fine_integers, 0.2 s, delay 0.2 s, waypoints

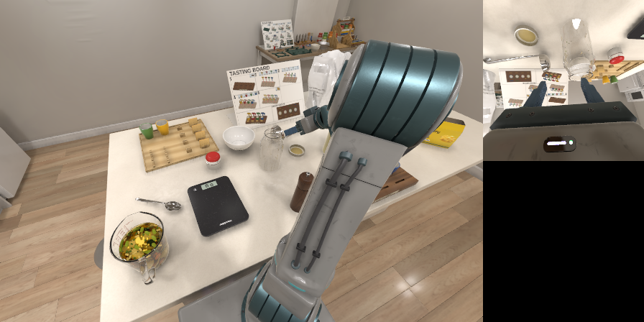R 482 -312 210, 70 13 -70, -18 98 1, 69. Base. Head -24 44. Camera -2 117 643, 66 -29 -69, -41 -91 0
48211,-31231,20971,-2057,23445,945,6875,0,0,0,-4181,7675

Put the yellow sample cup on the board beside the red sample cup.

56369,-23632,20226,-2108,23427,973,6875,-2,-16,3,-4086,7598
